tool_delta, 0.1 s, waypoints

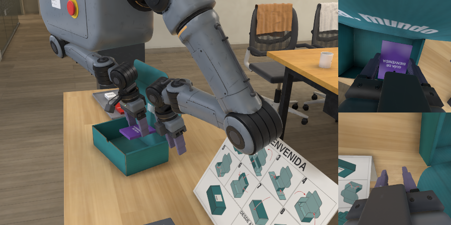R 35 582 1009, 25 95 16, -53 0 85, 40. L -97 583 1139, 19 97 14, 58 0 -82, 73. Base. Camera 706, 1 42 91, 100 -2 0

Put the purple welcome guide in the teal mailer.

R500499500500500500500 L479498582500500500497 B500500500
